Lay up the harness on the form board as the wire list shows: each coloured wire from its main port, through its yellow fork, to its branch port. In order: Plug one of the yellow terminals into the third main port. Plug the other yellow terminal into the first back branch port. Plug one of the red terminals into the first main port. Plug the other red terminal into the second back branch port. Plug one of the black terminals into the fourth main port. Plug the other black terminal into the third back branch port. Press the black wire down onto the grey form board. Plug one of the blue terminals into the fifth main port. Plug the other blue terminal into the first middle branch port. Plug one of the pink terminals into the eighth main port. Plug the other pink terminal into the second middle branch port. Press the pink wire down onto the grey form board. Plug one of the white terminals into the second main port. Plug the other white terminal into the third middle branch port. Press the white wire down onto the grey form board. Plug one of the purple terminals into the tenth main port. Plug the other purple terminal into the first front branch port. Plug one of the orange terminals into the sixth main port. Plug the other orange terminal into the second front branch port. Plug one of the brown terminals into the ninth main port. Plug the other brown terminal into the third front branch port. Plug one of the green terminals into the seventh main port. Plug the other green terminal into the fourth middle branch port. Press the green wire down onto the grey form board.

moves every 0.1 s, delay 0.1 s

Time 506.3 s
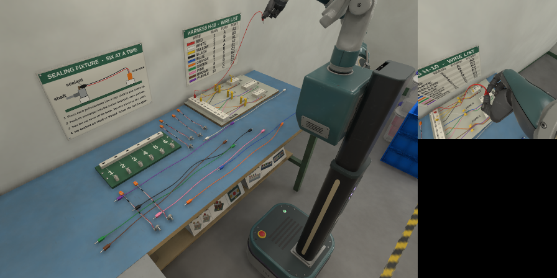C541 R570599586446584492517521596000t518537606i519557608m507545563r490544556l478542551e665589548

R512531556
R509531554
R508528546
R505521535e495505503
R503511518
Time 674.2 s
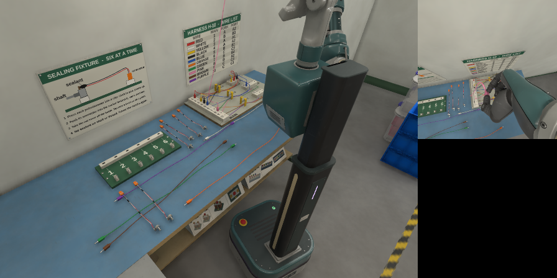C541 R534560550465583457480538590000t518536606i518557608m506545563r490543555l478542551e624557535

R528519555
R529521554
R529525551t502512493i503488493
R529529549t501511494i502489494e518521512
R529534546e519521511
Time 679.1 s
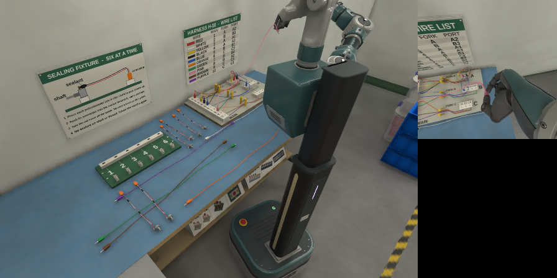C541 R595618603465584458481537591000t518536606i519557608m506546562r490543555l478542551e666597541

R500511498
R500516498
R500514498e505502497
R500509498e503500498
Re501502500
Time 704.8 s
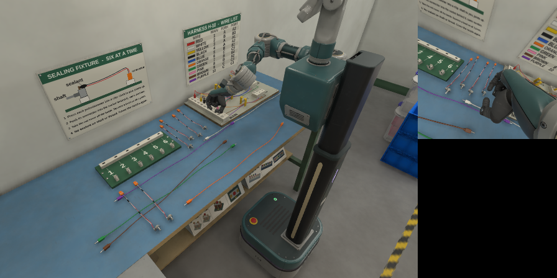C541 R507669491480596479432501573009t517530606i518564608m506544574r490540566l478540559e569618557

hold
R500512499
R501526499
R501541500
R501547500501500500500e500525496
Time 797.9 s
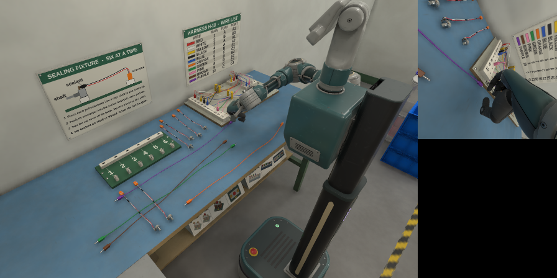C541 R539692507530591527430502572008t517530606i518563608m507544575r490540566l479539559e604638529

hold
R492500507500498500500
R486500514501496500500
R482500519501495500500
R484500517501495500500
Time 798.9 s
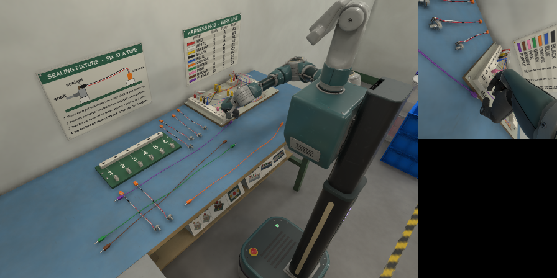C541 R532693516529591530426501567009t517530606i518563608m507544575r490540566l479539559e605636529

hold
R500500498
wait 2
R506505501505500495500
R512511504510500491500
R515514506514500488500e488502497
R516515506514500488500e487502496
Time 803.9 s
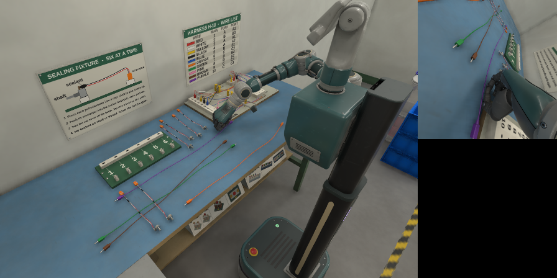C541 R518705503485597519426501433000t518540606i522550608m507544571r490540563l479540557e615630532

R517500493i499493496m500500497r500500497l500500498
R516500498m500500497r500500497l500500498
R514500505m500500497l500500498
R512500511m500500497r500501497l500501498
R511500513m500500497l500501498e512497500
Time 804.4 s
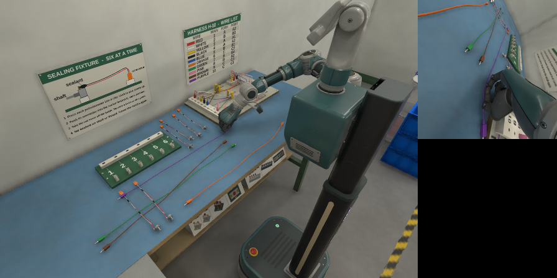C541 R525705503484597519426501433000t517541606i521551608m507544566r490540559l479540554e623629532

R510500514l500501498e512496500
R510500513m500501498r500501499e512496500
R512500511t501504498i499495497l500501499
R513500508t501503499i499496498r499502499
R514500503t501503498m500500501r499501500l500500501
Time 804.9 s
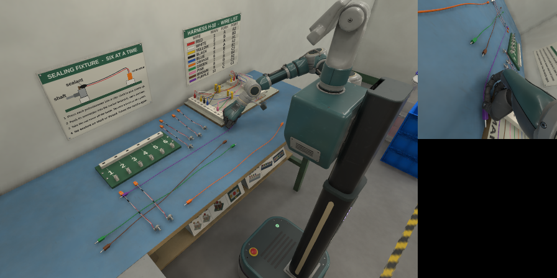C541 R531705510484597519426501433000t517540606i520551608m507545563r490542557l478541551e629628532

R514500495m500500502r500500501
R511494493
R504484496r500500501
R499478499501506500500t500503499i500497498m500500502r500500502l501500501
R499482498502516500500t500501499i500500498m500499504r500498503l500500502
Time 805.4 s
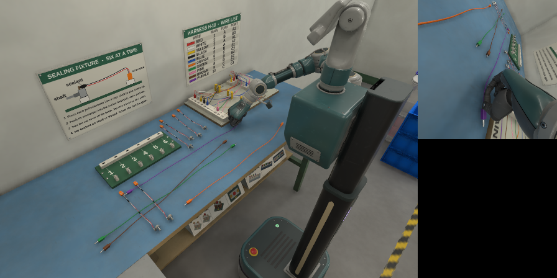C541 R536701509484597519426501433000t517540606i520550608m507545565r490542558l478541552e634625531

R501489497503524500500t500498500i499505500m500498505r500498506l501498505
R502493497503527500500t500497500i499506500m500498505r500500504l500499503
R502495496503528500500t500496500i499506500m500499504r500500504
R502496496503528500500l500500502
R501496496504528500500t500498500i499503500m500501502r500500502e489512500
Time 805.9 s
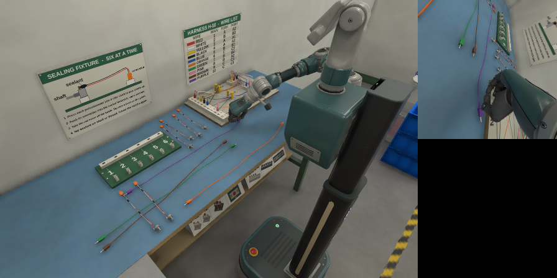C541 R537697509495596528405504470000t517536606i518557608m507542572r490541564l478540556e635629531

R501496497504528500500i500502500r500500502e485510501
R501496497503528500500t501498500i500502500m500501502l500500501e481511500
R502497497503528500500t500498500e478511500
R502497497504528500500t500497500i499502500
R502497496504528500500t500498500i500502500l501499501
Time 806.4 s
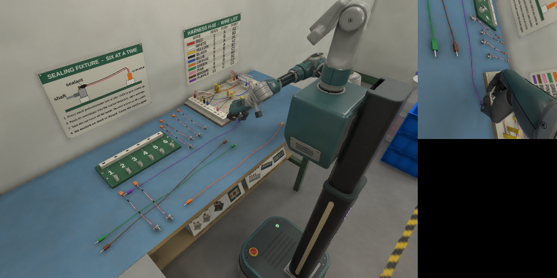C541 R538695509511594533402505518003t518534606i518560608m507543574r490540566l478540559e625634531

R501497496503528499500t500498500i500502500
R502497496503528499500
R502497497504528499500t500498500i499502500
R502497497504528499500e467510493
R501498497503522499500
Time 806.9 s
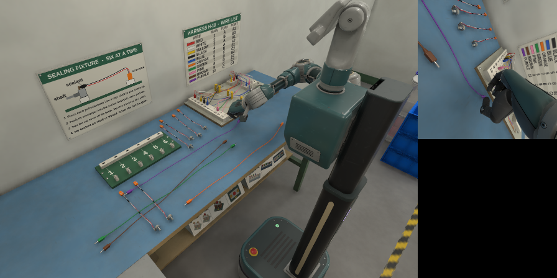C541 R540693507526592530422502563008t517531606i518563608m507543574r490540566l479539560e609641529

R501498498502512499500
R501500498
hold
hold
R500500503498488500500t500501500i500499500
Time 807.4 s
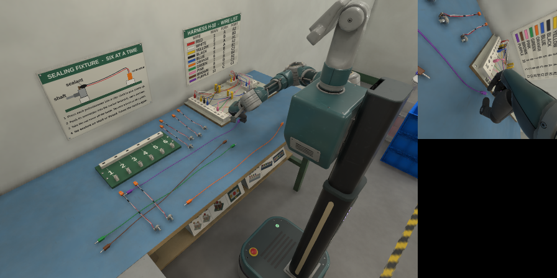C541 R540692507532591527433501574009t517530606i518564608m507543574r490540566l479539560e605642528

R499501507497477500500t500502500i500498500
R501501510497471500500t500502499i500498499m499500499r500500499
R500501509497470500500t500501500i500498500m499500500
R500501509497470500500i500498500e542483505
R499501508497470501500t500503499i500497499m500500498r500500498l500501498e540482503
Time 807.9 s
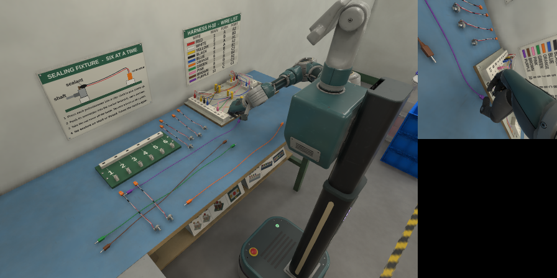C541 R540693511520592533409505542006t518532606i518562608m506543574r490540566l479539560e623635531

R500502508496470501500t500503500i500498500m501500500r500500501l500501500
R500501509496470500500t500501499i500498499r499500500
R500501509496470500500t500500501i500499501m500500502r500500501l500500501
R499501509496471501500t500499500i500499500m499500501
R500502509496471501500t500502500i500497499m499500499r500500499l500500499
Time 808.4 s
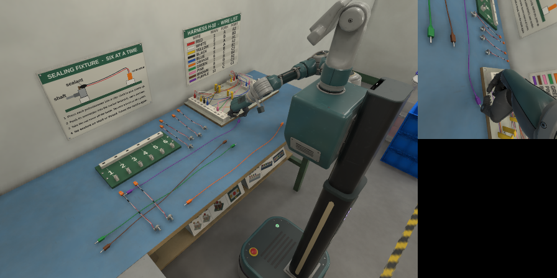C541 R539695516503595532401506491002t518534606i518559608m507543574r490540566l479540559e637628530

R500502510497471500500t500504500i501495500m500501500r500500501l500499500
R499501510497471500500r500500501
R499502510497472501500t500503501i500496501m500500501r500500501
R499507508497475501500i500495500
R500514506497479501500t500502500
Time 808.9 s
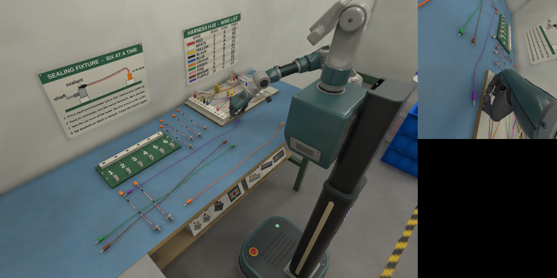C541 R538696521488597523417503445000t518538606i519554608m506544574r490540567l478539559e639623531

R500519502498487500500t500504500
R500520500t500504500
R500515498t500501499i500498499
R501509497t500503497i501495497m500500499r500500498l501501499
R504503495t501506496i502493496m500500497r500500497l501501497e502498500
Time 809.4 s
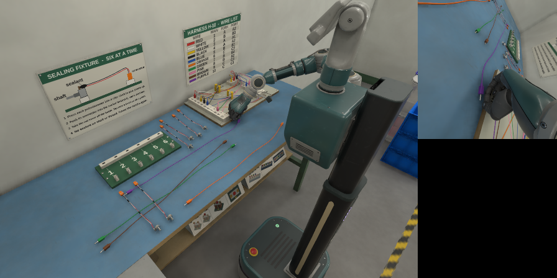C541 R538704522484597519426501432000t517540607i519552609m506543574r490540566l478539559e637628531

R508500491t501507496i502493495m500500497r500500497
R511499489m500500497r500500497l501500497
R511499488m500500497r500500497l501500498
R511500488500499500500i497495497m500500497r500500497l500500498
R509498490m500500497r500500497l500500498
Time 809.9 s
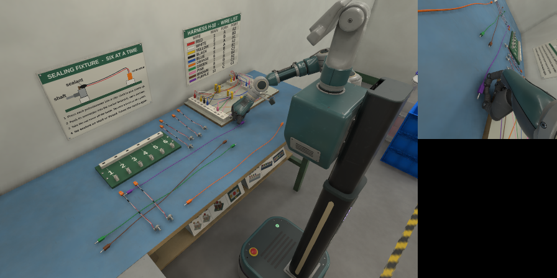C541 R542705518484597519426501432000t518541606i524549607m506543569r490540562l479540555e641626530

R505489494500500500500m500500497r500500497l500500498
R500480498501503500500
R499479500502511500500t501504498i499496497m500500501r500500501l500500501
R500485498502519499500t501501500i499500499m500500505
R501491496502525500500t501496501i498506500m500500506r500501505l500499505
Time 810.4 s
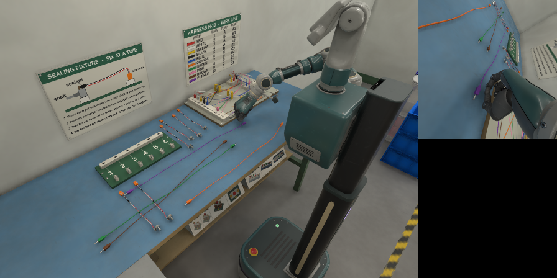C541 R544698517486597522420502440000t517541606i520551608m506543567r490540560l479540554e644623529

R501495495503527500500t501498501i499504500m500501506
R501496495503527500500t500496500i499506500r500500504l500500504
R501496496504527500500i499503500e495508500
R501496496504528500500t500496500i499504500m500500501r500500502e492507502
R500496496504528500500
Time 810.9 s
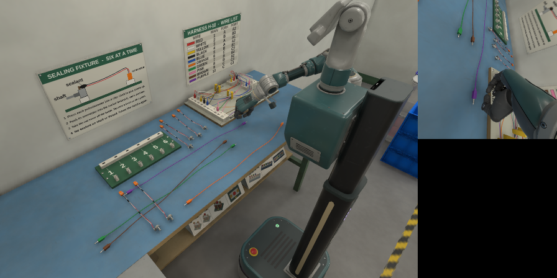C541 R545696516500595531402506482000t517537606i519558608m506544574r490540565l478539559e643626529

R500496496503528501500t500497500
R500496496503527501500t500497500i500502500
R501497496504527500500i500502500
R501497496504527499500t500498500i500503500
R501497496503528499500
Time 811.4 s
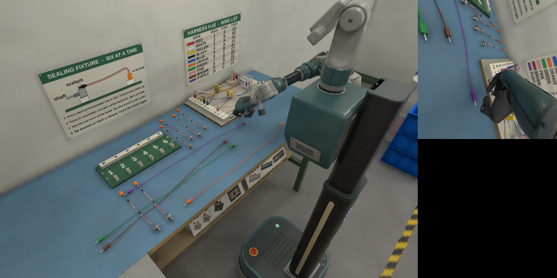C541 R546694515515593534405504529005t518533606i518561608m506544575r490540566l478539559e632632531

R501496496503528500500t500498500i499502500e467509501
R501497496504528500500e464509499
R501497497504526499500
R501498497502517499500i500501500
hold
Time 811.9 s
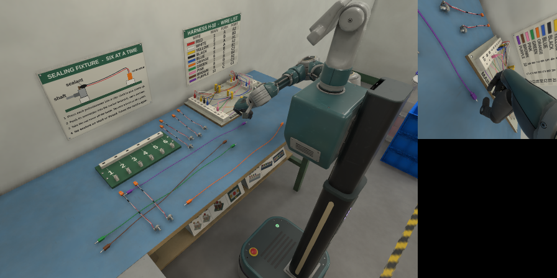C541 R547692513529591529428501569008t517531606i518563608m506544575r490540566l478539559e617637530

hold
hold
hold
hold
R500506498505501494500
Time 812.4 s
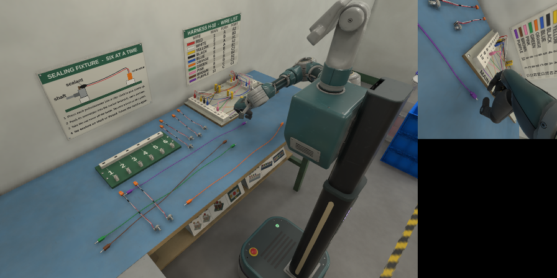C541 R548692513530591528430501571009t518531606i518564608m506544575r490540566l478539559e616637530

R500513498510503489500
R499516497513504487500
R499516496513504487500e463505492
R501517495512503487500e456487493
R501518497511503488500e452476492
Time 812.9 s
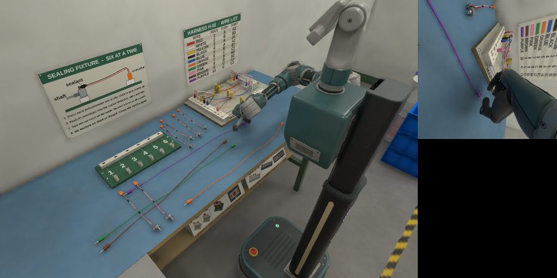C541 R548699513550576542434502575009t518531606i518564608m506544575r490540566l478539559e599639527

R501516500508502493500e465480493
R501514500503501497500e484492496
R501508499e496498499
Re498499499
Rt500499501
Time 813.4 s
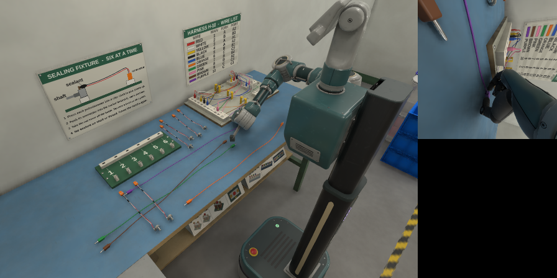C541 R549704513556569546436501577009t517531606i518564607m506544575r490540566l478539559e589634525

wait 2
R500502498499500500500t500504501i500496501
hold
Ri501495500
R501502498499500500500t501503500i501495500
Ri501494500
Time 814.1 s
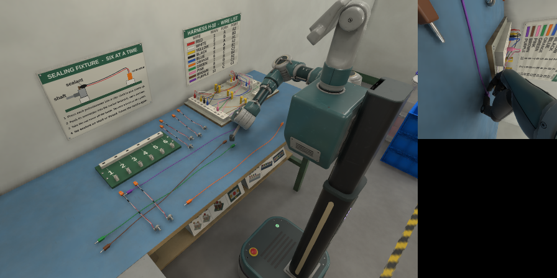C541 R548703513555570546436501577004t517534607i518562608m506544574r490540566l478539559e589633525

hold
Rt501502499i501494499
Rt500502500i501494499
Ri501494499
Rt499497500i500498499
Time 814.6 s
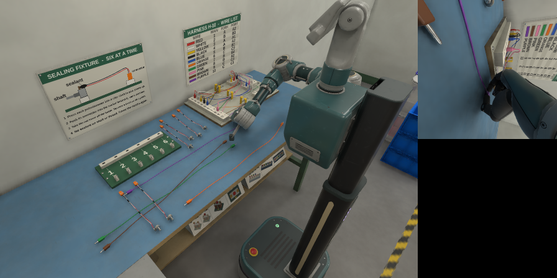C541 R548703514555570545436500577000t518537607i518560609m506544574r490540566l478539559e589633525

Rt501506495i502490494m500500498r500500499l501500499
Rt502515490i504483489m500500497r500500497l501500497
R502502497t503521486i505478485m500500497e498497500
R501501497500500499500m500500497r500500497e496495500
Rm500500497r500500497l500500498
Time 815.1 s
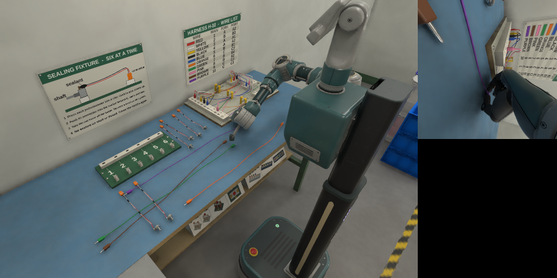C541 R548704513555570545436501577000t518537605i518558607m506544571r491540563l479539557e588632525

Rm500500497l500500498
Rm500500497r499500497l500501498
Rm500500497r499500497l501501498
R502500498
R504497500m500500497r500501497l500501498
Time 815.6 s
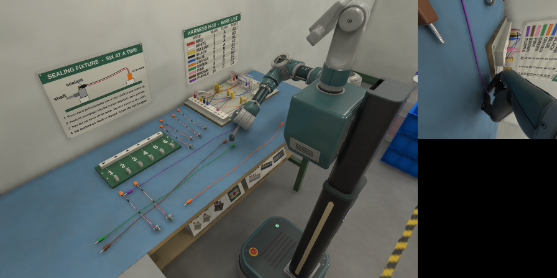C541 R548703513556570545436501577000t518537606i518558608m506544566r490540559l479540553e588632525

R506493503
R510491508t503519487i505480486m500500497l500501498
R513494510t502515490i503484489m500501498r500501498l500501498
R515497512t501510494i502488493m500501498
R516499512t501508495i502490494r500501499
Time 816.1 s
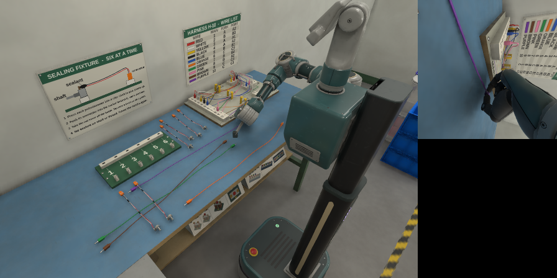C541 R554701517556570545436501577000t518537606i518558608m506545563r490542556l478542550e595629528

R516499513m500501499r500502500
R516500513e519492506
R516500513
R515500511
R510499506
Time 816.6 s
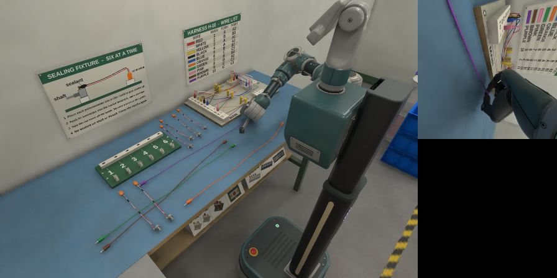C541 R562701524556570545436501577000t518537606i519558608m506546562r490543556l478542550e605626531

hold
R500499499
hold
hold
hold
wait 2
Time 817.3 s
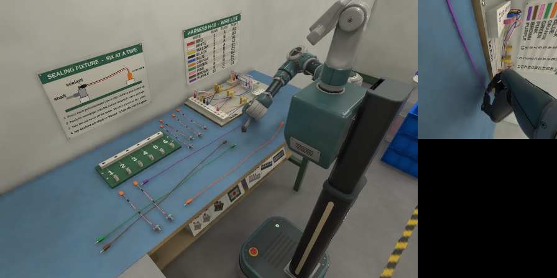C541 R563701525556570545436501577000t518537606i519558608m506546562r490543556l478542550e606626531

R500499500
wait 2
R500500498
hold
R505500503
R514499511500499500500
R524499518500498500500
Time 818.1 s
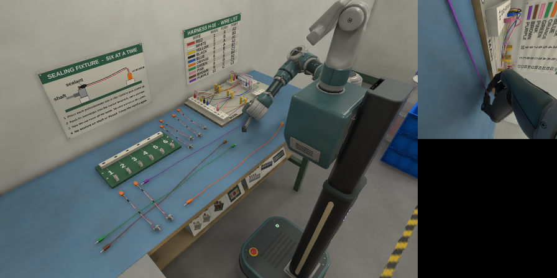C541 R565701527556570545436501577000t518537606i519558608m506546562r490543556l478542550e610625532

R530499523500498500500e540488504
R532498526501498500500
R532498526501498500500e550493499
R531500525500498500500e556504494
R529502523500498500500t501510494i502489493m500500501l500500501e555508491
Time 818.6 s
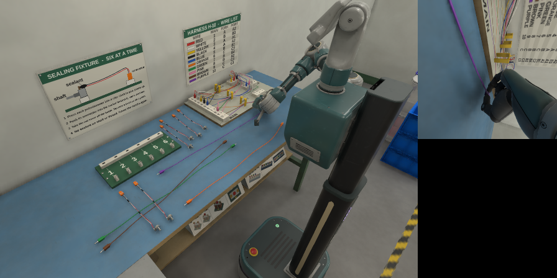C541 R581701539554570547433502574000t518537606i519558608m506546562r490543556l478542550e633622532

R524504519t501509495i502490494e542506491
R515506512t501510495i503489494e526504494
R506505506t500505497i501494497e511505496
R502503502t500499500i499500500m500500499l500500499
Ri497502500
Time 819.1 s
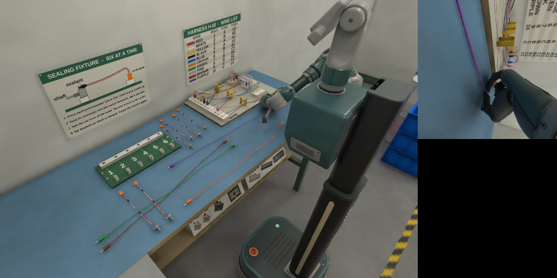C541 R588703546554570548432502574000t518536605i520557608m506546562r490543556l478542551e645624529

Rt500498500i499502500
Rt500498501i499503500
Rt500496502i499503500
Rt500496501i499505500m500499502r500499501l501500501
Rt500497500m500499506r500500503l501499503
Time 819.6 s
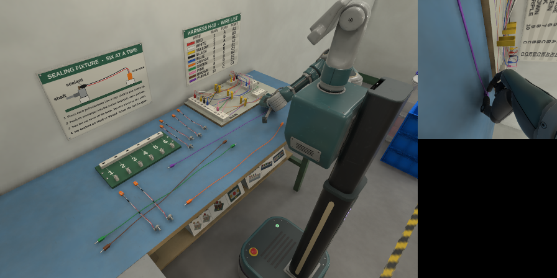C541 R588703546553570548432501574007t518532607i518562608m506545562r490543556l478542550e645624529

Rr500499505l501498506
Rm500500506r500496505l500498504
Rt500499500m500500506r500498506l500498505
Rm500500505r499500503l501499504
Rm500499504r500501503
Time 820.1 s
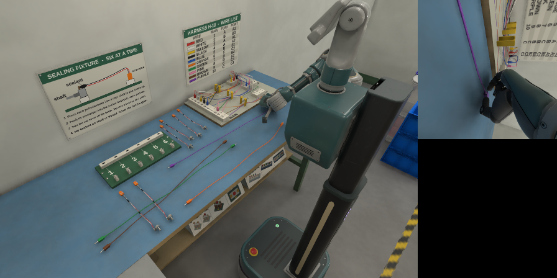C541 R588703546553570548433501574009t518530606i518564608m506544572r490541564l478539558e645624529

Rm500500502r500500502
Rm500500501l500500501
Rm500500501
hold
R500497498
R501483498
R501465497
R502447496
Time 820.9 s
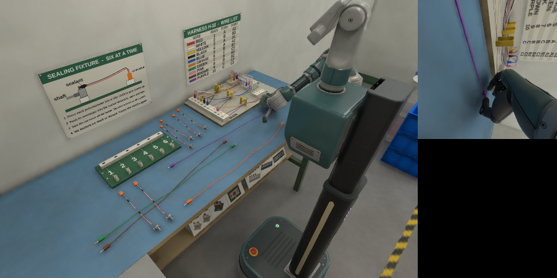C541 R588699545553570548433501574010t518530607i518565608m507544574r490541566l479539559e648622528

R501437495e522479493
R497433492500500501500
R490438486499500502500
R475457474496500504500e481482507
R459476464493501507500
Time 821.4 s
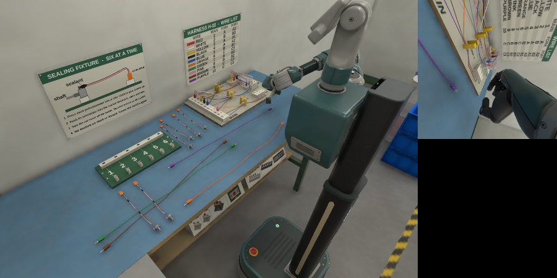C541 R586669541551572547432501574010t518530607i518565608m507544574r490541566l479539559e652612527

R449492457492501508500
R448499456491501509500
R450502455491501509500e439499507
R450501456491501510500e440499502
R449501455491501510500e439493497
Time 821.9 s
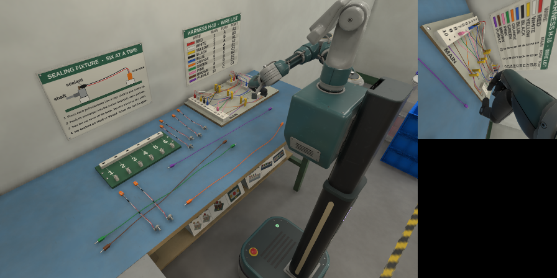C541 R561667521540585535433501574010t518530607i518565608m507544574r490541566l479539559e620610533

R449502456491501510500e442490493
R449502456491500509500e445484489
R450502456491500509500e448491486
R449501457491501510500e452501485
R450502457491501510500e455511484
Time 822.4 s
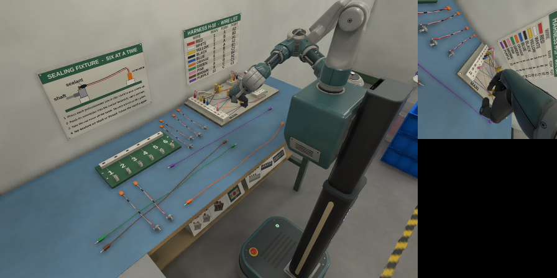C541 R534668499526594522434501575010t518530607i518565608m507544574r490541566l479539559e591606527

R450502457491501510500e457513482
R449501456491500510500e458510478
R449501456492500510500
R450502456492500510500
R450503457491501510500
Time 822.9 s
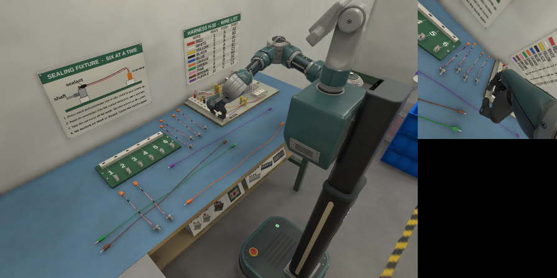C541 R507669478509599507435501576010t518530607i518565608m507544574r490541566l479539559e570612516

R450507458491501511500e467516473
R452516459491501511500
R456526461491500512500e477537474
R461539466490500512500e486556477
R467545471491501511500e493560478
